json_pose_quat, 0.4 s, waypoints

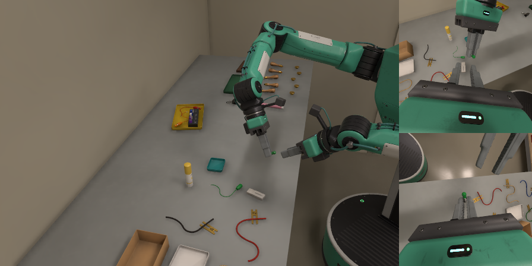R 680 -170 167, 5 55 -83, 73 55 41, 8. L 674 -90 211, 26 -75 -61, -97 -17 -20, 24. Camera 1309 458 832, -43 -71 -55, -83 55 -7
{"right": {"position": [0.680, -0.170, 0.167], "rotation": [0.094, -0.388, -0.875, -0.273], "gripper": 0.008}, "left": {"position": [0.674, -0.090, 0.211], "rotation": [0.210, 0.657, -0.610, 0.390], "gripper": 0.024}}

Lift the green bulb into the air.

{"right": {"position": [0.690, -0.136, 0.187], "rotation": [0.175, -0.580, -0.747, -0.273], "gripper": 0.000}}
